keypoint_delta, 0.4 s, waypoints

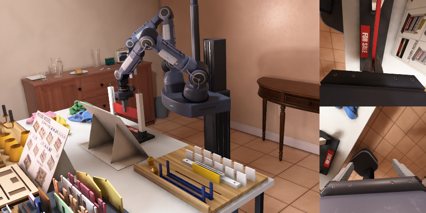R -219 441 2260, 0 100 0, 19 0 98, 110. L -248 578 1868, 0 100 0, -74 0 -67, 5. Base. Camera 737, -2 29 96, 100 7 0

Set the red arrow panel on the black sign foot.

R500500500500499499500499499 L500555500505500503497500496 B500500500
